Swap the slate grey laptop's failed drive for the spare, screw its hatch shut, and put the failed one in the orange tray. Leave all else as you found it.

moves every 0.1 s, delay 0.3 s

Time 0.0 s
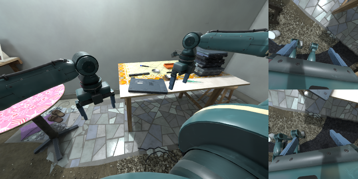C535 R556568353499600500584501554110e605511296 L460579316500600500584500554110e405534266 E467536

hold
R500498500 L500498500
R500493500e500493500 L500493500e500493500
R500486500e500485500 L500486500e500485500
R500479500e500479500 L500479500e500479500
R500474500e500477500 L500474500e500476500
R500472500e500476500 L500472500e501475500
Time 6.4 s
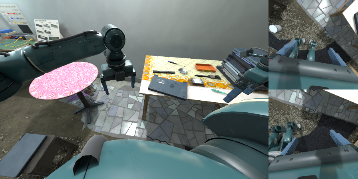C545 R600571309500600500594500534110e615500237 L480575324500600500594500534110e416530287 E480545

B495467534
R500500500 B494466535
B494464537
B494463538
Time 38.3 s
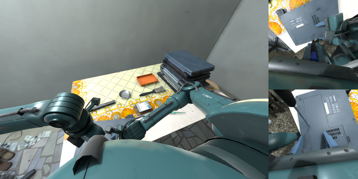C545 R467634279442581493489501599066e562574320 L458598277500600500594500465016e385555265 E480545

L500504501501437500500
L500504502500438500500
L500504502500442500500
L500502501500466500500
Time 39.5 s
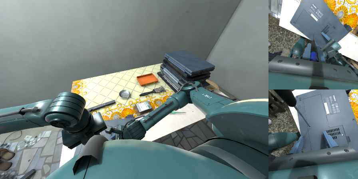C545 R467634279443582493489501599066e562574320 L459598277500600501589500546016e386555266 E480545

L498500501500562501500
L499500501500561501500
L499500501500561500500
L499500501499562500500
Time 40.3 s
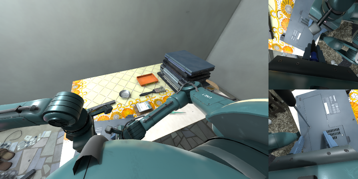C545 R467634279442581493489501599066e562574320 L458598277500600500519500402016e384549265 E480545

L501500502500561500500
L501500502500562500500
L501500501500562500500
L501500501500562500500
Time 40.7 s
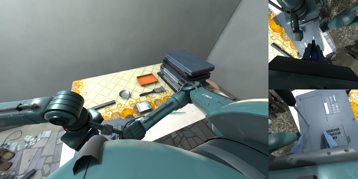C545 R467634279442581493489501599066e562574320 L458598278500600500445500417016e384547266 E480545

L502500500500562500500e503492503
L502500500500562500500
L502500500500562500500
L501500499500561500500
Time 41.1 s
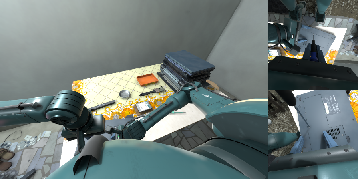C545 R467634279442581493489501599066e562574320 L459598279500600500400500501016e384544267 E480545

L501500499500557501500
L500502499500536500500
L500504500500514500500
hold
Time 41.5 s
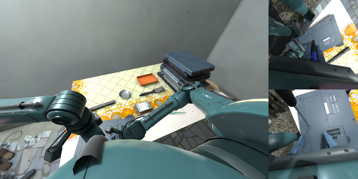C545 R467634279442581493489501599066e562574320 L459597278500600501437499577016e385543267 E480545

hold
hold
L499504501500475500500
L498504501500450499500
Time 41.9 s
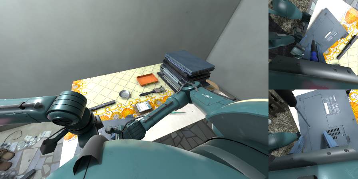C545 R467634279442581493489501599066e562574320 L459598278500600501447499585016e385543268 E480545

L498504501500438499500
L498504500500436500500
L498504500500436500500e500503499
L498504500500435499500e498504497
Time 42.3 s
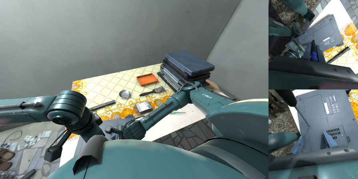C545 R467634279442581493489501599066e562574320 L459598279500600500411500545016e385544267 E480545

L498504499500435499500
L498504499500435500500
L499504499500437500500
L499504498500437499500
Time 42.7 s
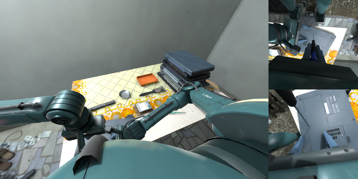C545 R467634279442581493489501599066e562574320 L458598279500600500405500468016e384545267 E480545

L499504498500436499500
L499504498500436499500
L500504498500436499500
L501504498500436500500
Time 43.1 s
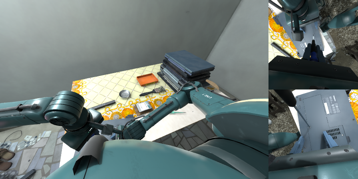C545 R467634279442581493489501599066e562574320 L458598278500600500476500403016e384548266 E480545

L501504499500437500500
L501504499500436499500
L501504499500436499500e501507499
L501504499500436499500
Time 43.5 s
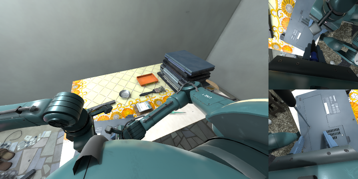C545 R467634279442581493489501599066e562574320 L458598277499600501551501414016e384550265 E480545

L502504500500436499500
L502504501500436499500
L502504501500437499500e501498501
L501504501500436499500e501494501
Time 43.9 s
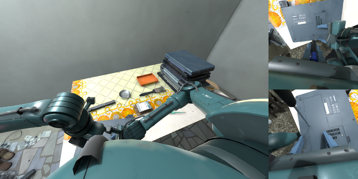C545 R467634279442581493489501599066e562574320 L459597277500600501600500498016e385553266 E480545

L501504501500435499500
L500504502500440499500
L500502501500464500500
L500500500500494500500
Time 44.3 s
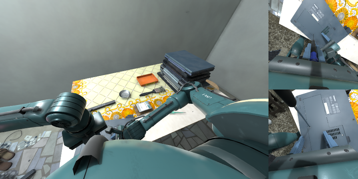C545 R467634279442581493489501599066e562574320 L459598277500600500564500576016e386553266 E480545

L500500499500526500500
L499500499500548500500
L498500499500560500500
L498500499499561500500
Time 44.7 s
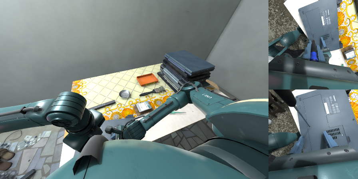C545 R467634279442581493489501599066e562574320 L460597277500600500545500589016e386554266 E480545

L498500500499561501500e498490501
L498500500500562501500
L498500500500561500500
L498500500499562500500
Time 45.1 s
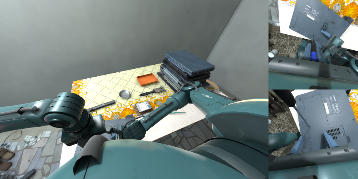C545 R467634279442581493489501599066e562574320 L459597277500600500599500515016e385551266 E480545

L498500501500562501500
L499500502500562500500
L499500502500561500500
L499500502500561500500e500492500
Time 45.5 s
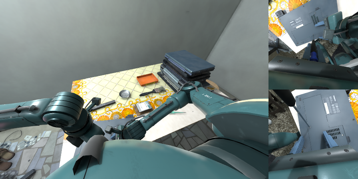C545 R467634279442581493489501599066e562574320 L458597277500600500574500433016e384548266 E480545

L500500502500561501500
L500500502500562501500
L500500502500562500500
L500500501499561500500
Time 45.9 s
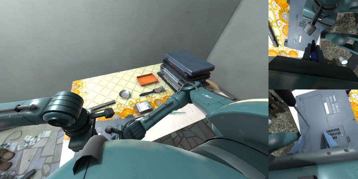C545 R467634279442581493489501599066e562574320 L458598278500600500507500400016e384547265 E480545

L501500501499561500500
L502500501500562500500
L502500501500562500500e500493502
L502500500500562500500
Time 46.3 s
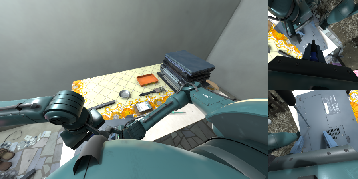C545 R467634279442581493489501599066e562574320 L458598278500600500420500439016e384545266 E480545

L502500500500562500500
L501500500500561500500
L501500500500561500500
L501500499500558500500
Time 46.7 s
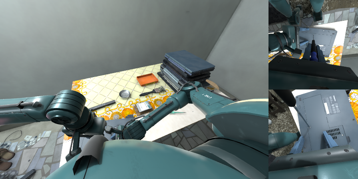C545 R467634279442581493489501599066e562574320 L459597278500600500403500524016e385542267 E480545

L501502499500538500500
L500504500
L500504500500502500500
hold
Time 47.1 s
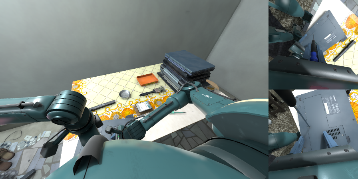C545 R467634279442581493489501599066e562574320 L459597278500600500445500584016e385542267 E480545

hold
L499504501500475500500
L498504501500450500500e499502499
L498504501500437500500
L497504501500436500500
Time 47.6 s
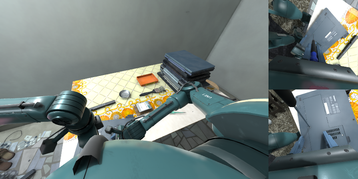C545 R467634279442581493489501599066e562574320 L459598278500600500445500584016e385542268 E480545

L497504501500436500500
L497504500500436500500
L498504499501436500500
L498504499501436500500
